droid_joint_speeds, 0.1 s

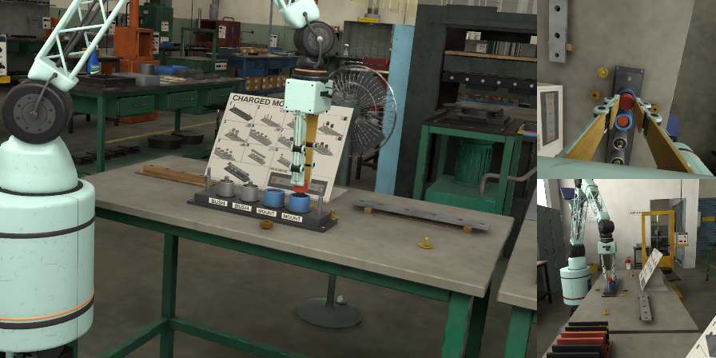R joints 52 26 119 0 35 -142, 422 -497 126, 0 0 -100, -100 0 0, 35. Torso joints 83. Base. Camera -1044 -1097 481, 88 42 -23, 44 -89 8

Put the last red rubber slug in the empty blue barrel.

[0.00, -0.01, -0.01, -0.03, 0.03, 0.03, 0.85, 0.000, 0.000, 0.000, 0.00]
